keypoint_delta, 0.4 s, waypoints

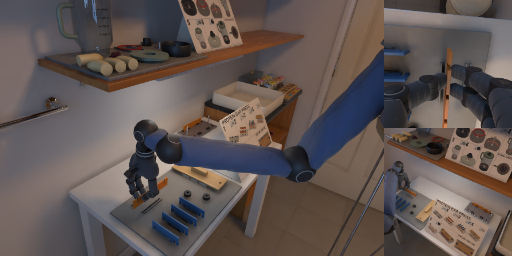R -136 635 688, -8 100 4, -81 -9 58, 0, tips 0 -11 176, 15 11 178, -15 11 178. Base. Camera 732, 3 46 89, 100 -6 0

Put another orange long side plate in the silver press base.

R547475543403472560408453556t500511496i500493497m500492497 B500500500
